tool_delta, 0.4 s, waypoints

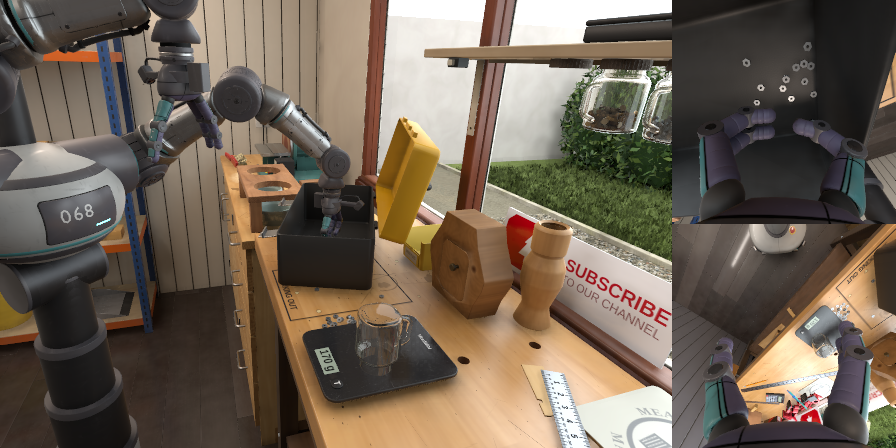R -183 104 510, 0 100 0, 46 0 89, 83, tips 0 -50 96, 8 49 97, -8 49 97. L -2 362 833, 0 100 0, -33 0 -94, 13, tips 0 12 84, 8 -11 84, -8 -11 84. Camera 462, 1 37 93, 100 -3 0

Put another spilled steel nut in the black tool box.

L507514471502500502500t500500500i500499500m500500500
